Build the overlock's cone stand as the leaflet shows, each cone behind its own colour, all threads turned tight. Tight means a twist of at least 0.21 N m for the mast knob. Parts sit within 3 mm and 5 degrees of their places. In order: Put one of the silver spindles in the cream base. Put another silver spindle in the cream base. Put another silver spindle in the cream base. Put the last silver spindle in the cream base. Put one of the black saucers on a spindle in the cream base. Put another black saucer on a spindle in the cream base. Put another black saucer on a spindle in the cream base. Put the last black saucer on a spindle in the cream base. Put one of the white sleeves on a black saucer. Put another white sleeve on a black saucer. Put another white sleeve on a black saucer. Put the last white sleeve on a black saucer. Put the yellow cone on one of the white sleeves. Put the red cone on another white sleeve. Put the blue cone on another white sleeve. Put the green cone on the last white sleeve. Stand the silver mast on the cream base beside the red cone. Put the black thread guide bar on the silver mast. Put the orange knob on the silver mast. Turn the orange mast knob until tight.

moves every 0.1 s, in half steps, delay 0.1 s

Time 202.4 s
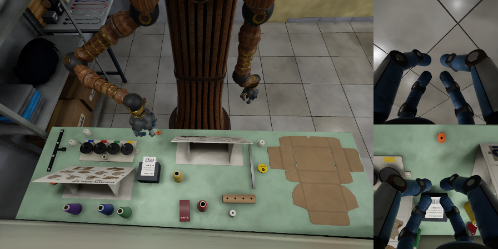C563 R433754369500600500570500428028t500476679i524500679m500524678r476500679e348687425 L616891510500600500400500505029t500524678i525500679m500475679r475500679e568747457

R607488519
R606492516500498500500
R608494517
R608498517500498500500
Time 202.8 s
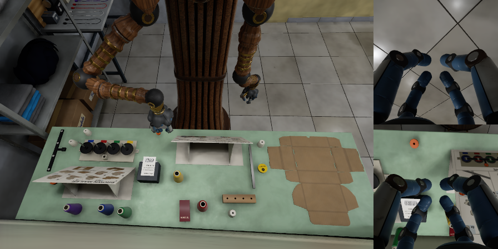C563 R454751372499600500570501429028t500476679i524500679m500524678r476500679e359694410 L616891510500600500400500505029t500524678i525500679m500475679r475500679e568747457

R608500513500496500500
R607502510
R607502510499498497500e594530436
R607502510499498497500
